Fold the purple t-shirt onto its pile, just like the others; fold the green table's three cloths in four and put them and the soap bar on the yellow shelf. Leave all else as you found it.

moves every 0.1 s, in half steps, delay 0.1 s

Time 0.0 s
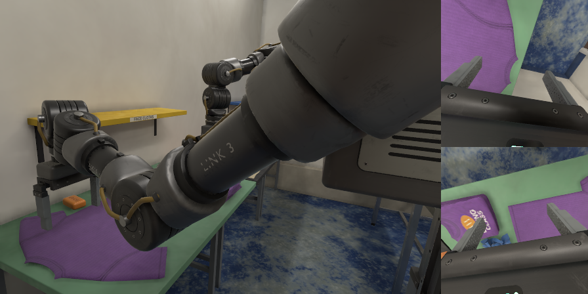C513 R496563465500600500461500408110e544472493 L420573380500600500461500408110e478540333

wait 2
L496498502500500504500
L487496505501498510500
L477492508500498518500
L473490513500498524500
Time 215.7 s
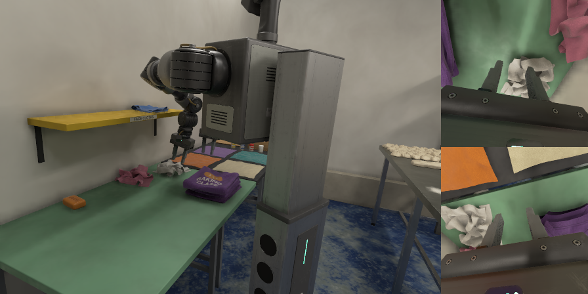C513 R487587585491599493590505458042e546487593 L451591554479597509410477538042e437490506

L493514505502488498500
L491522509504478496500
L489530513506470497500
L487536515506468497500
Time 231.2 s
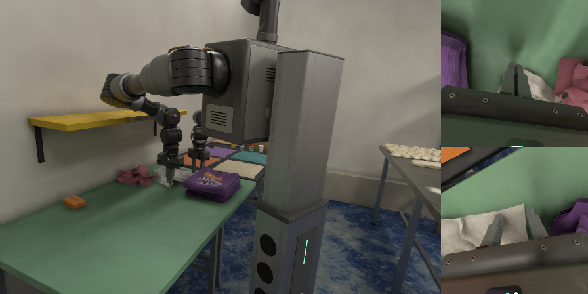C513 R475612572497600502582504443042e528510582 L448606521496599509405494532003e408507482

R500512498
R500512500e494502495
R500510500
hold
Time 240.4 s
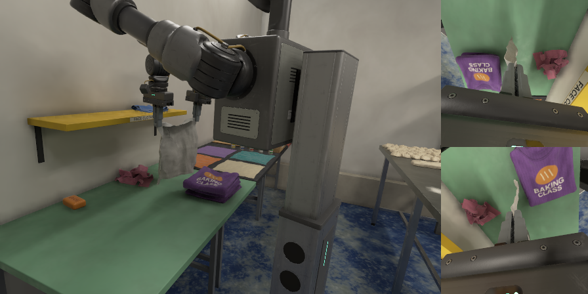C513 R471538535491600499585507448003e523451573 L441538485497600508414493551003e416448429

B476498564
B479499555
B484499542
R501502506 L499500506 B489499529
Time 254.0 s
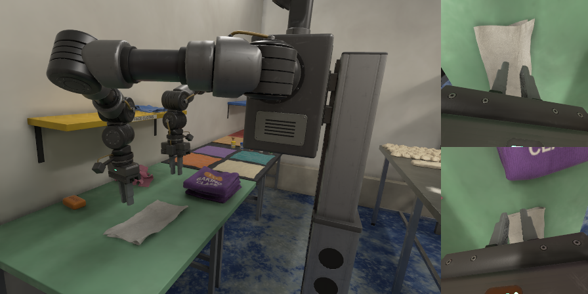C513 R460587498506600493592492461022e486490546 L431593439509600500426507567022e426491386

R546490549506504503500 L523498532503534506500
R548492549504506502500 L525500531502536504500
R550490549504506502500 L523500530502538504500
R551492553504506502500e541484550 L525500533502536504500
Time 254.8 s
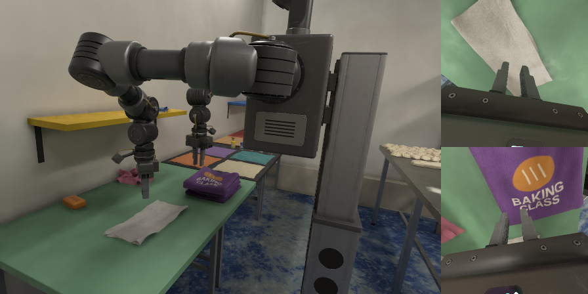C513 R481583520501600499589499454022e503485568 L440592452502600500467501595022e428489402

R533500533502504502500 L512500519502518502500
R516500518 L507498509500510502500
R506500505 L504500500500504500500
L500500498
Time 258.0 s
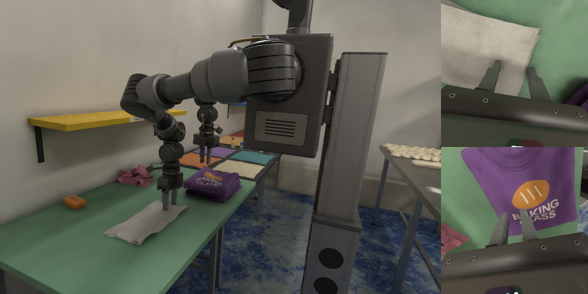C513 R487583526500600500588500452022e510485574 L456614477499600497538504592048e444508433

hold
L500504500500500500492
Le500510498
L500504500498500502500
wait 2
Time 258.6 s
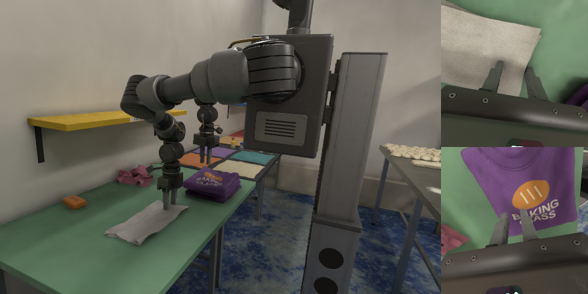C513 R487583526500600500588500452022e510485574 L456614477498600496538504592040e444509433

hold
hold
hold
L500504500498500500490
hold
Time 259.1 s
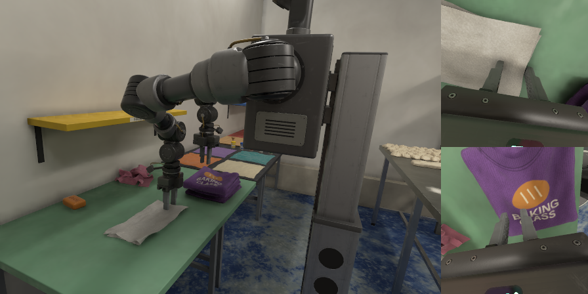C513 R487583526500600500588500452022e510485574 L456614478498600496538504592040e444509433

hold
hold
hold
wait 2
L498504498496500502490e506510503
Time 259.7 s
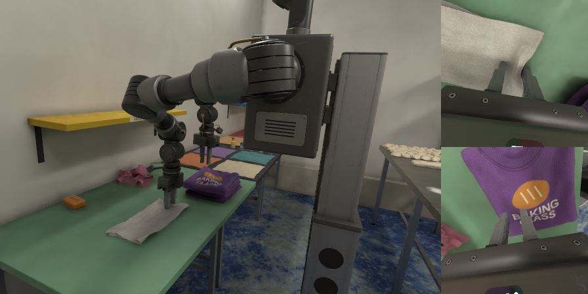C513 R487583527500600500588500452022e510485574 L456614478498600496538505592030e444509433

L498504498494500503500e511512511
L500504498494500503500e509508507
L498504496
L499504494
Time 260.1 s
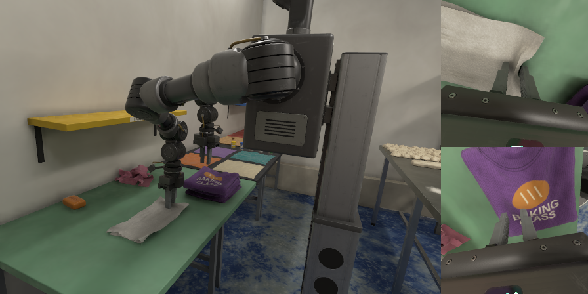C513 R487583527500600500588500452022e510485574 L456614478496600493538508592021e446510435

hold
hold
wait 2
L499504494498500500490
L499504494498500500490
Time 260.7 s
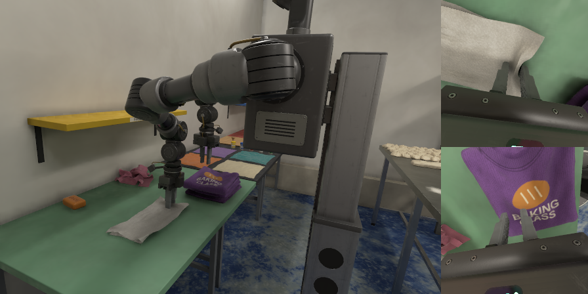C513 R487583527500600500588500452022e510485574 L456614478496600493538508592021e446511435

L499504494498500500490
L498504496498500500494
L500504498500500500494
L500504498500500500494
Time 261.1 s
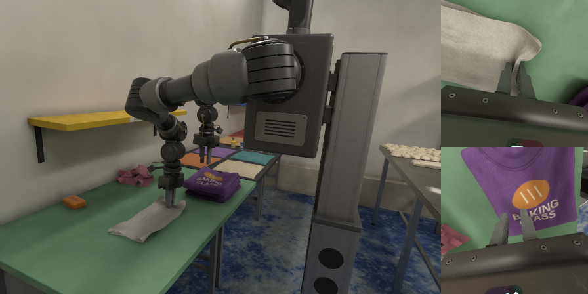C513 R486583526500600500588500452022e510485574 L456614478497600492538508592012e446511435

L500504498500500500495
hold
hold
hold
L498490496506500497500
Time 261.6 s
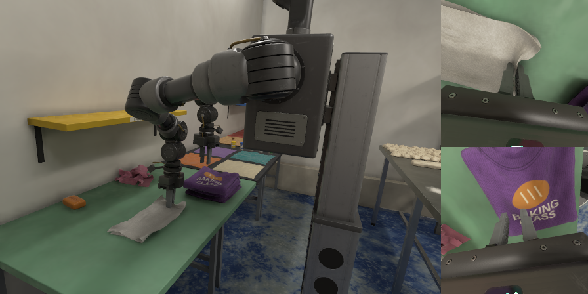C513 R487583526500600500588500452022e510485574 L456614478496600492538508592006e446511435

L497476492513500495500
L491460485519500492500
L492450479521500490500
L489446473519500492500
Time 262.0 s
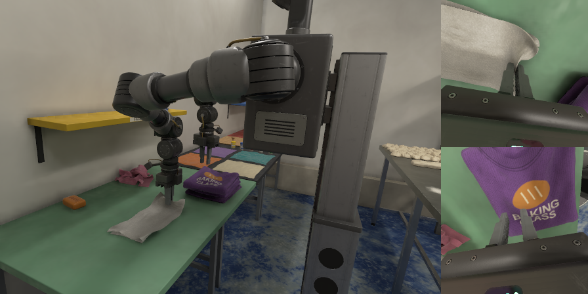C513 R486583527500600500588500452022e510485574 L455609476500600502539498592006e440508427

L487450469515500493500
L485456464513500493500
L484462460515500493500
L480470456517500492500
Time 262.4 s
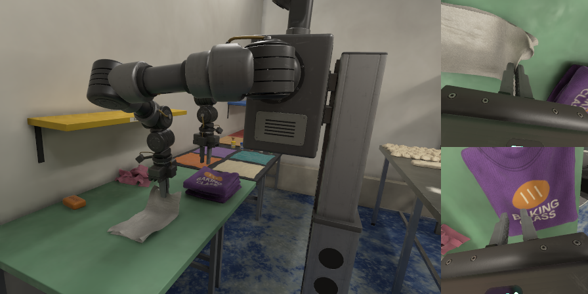C513 R486583527500600500588500452022e510485574 L452599469505599513538486591006e431501411

L479476452519500492500
L479482450519500492500
L479486450519500492500
L479494450519500490500e496504397
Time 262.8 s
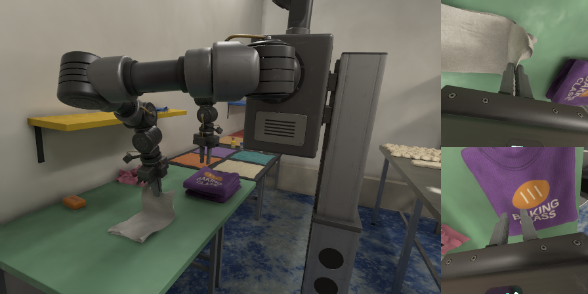C513 R486583526500600500588500452022e510485574 L448594459510596526537472589006e426500390

L477500450519500490500
L477508452521500492500
L479516452521500492500
L478522454521500490500
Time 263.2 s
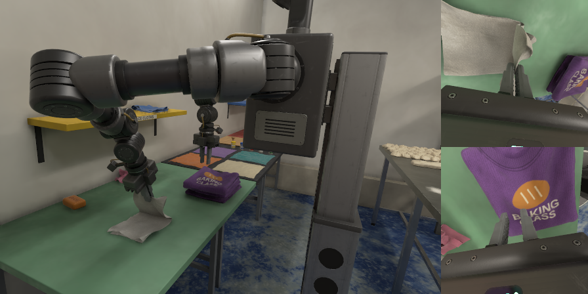C513 R486583527500600500588500452022e510485574 L443594449516591539535458584006e427502369

L480526456521500490500
L482530458521500492500
L482536460521500492500
L481540464519500492500
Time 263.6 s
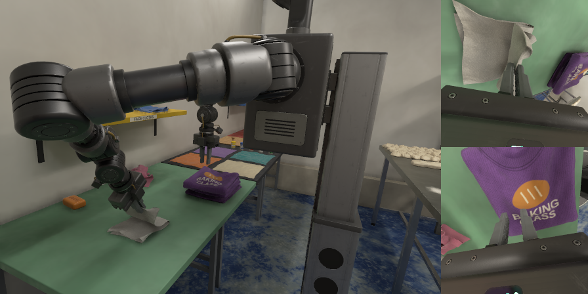C513 R486583526500600500588500452022e510485574 L439600439522583552532444576005e432508352

L483542468517500494500
L488536477513500495500
L494528483508500497500
L497516492504500498500
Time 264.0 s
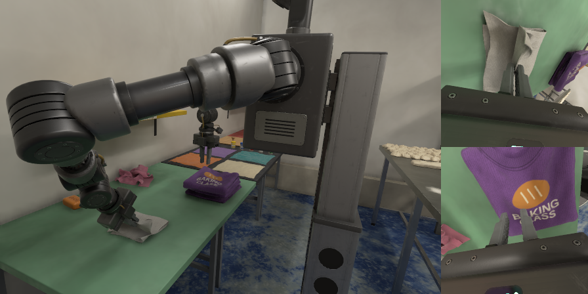C513 R486583526500600500588500452022e510485574 L436608433525575561529434569005e436515345

hold
hold
hold
L502498500500500500519
hold
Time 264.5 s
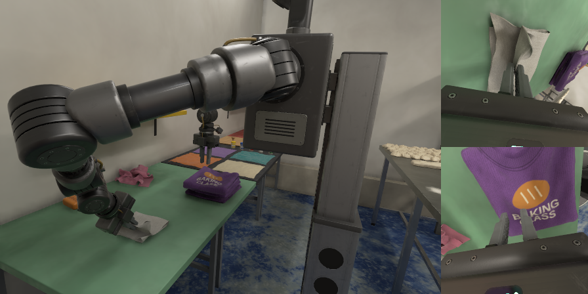C513 R486583526500600500588500452022e510485574 L436609433526575561529433569005e437517344

L500500500
hold
hold
hold
